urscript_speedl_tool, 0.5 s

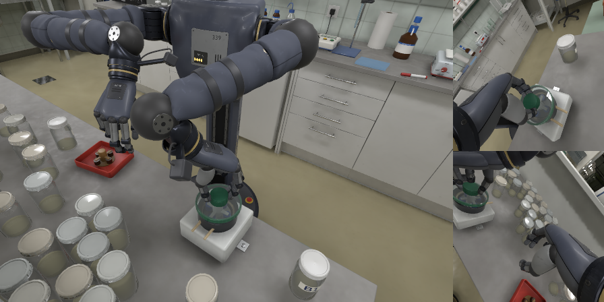R -204 367 473, 0 100 0, -10 0 -99, 35, tips 15 21 124, 24 72 125, 6 72 125, -10 41 66, -21 39 59. L 6 405 354, 0 100 0, -95 0 -32, 30, tips 14 -24 124, 22 -69 125, 5 -68 125, -10 -43 55, -22 -42 51. Base. Camera 535, 3 63 78, 100 -5 0

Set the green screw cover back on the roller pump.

speedl(in_tool([0.000, 0.000, 0.000, 0.00, 0.00, 0.00]), a=5) # right
rq_move(161) # right
set_thumb([0.000, 0.000, 0.000]) # right
set_index([0.000, 0.000, 0.000]) # right
set_middle([0.000, 0.000, 0.000]) # right
set_ring([0.000, 0.000, 0.000]) # right
set_little([0.000, 0.000, 0.000]) # right
speedl(in_tool([-0.002, 0.002, 0.014, 0.00, 0.00, 0.00]), a=5) # left
rq_move(215) # left
set_thumb([0.000, 0.000, 0.000]) # left
set_index([0.000, 0.000, 0.000]) # left
set_middle([0.000, 0.000, 0.000]) # left
set_ring([0.000, 0.000, 0.000]) # left
set_little([0.000, 0.000, 0.000]) # left
set_base([0.000, 0.000, 0.000])
